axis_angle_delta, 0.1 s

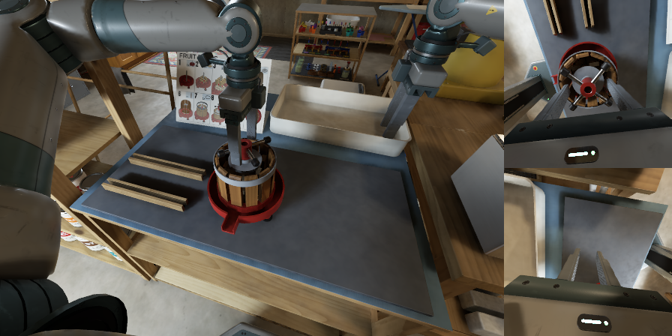R 669 -183 259, 0 0 -100, -100 1 0, 40. L 521 159 233, 0 0 -100, 100 -6 0, 92. Base. Head 17 46. Camera 133 23 583, 66 20 -72, 29 -96 0

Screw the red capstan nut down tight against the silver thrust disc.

right position: 0.0 0.0 0.0
left position: 0.0 0.0 0.0; rotation: 0.32 -0.95 0.00 0.4; gripper: 5.2
base: 0.0 0.0 0.0
